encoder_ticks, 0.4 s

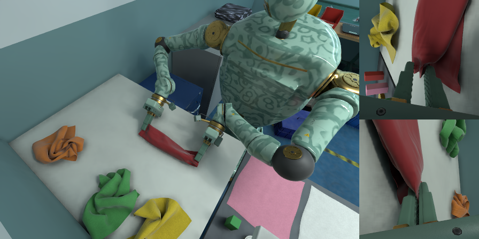R joints 46 65 -55 127 22 -51 -13, 567 -240 808, 84 26 -48, 47 12 88, 3. L joints 98 4 -115 117 80 -144 96, 505 20 812, 87 15 -47, -46 -11 -88, 17. Torso joints 190. Base. Camera 761 140 1405, -45 -41 -79, -71 71 4
2566,2788,1424,3489,2296,1469,1900,3,3166,2097,736,3382,2956,406,3140,17,190,0,0,2048

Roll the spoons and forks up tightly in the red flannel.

2566,2787,1424,3489,2297,1468,1900,4,3169,2114,729,3404,2956,399,3151,17,190,0,0,2048
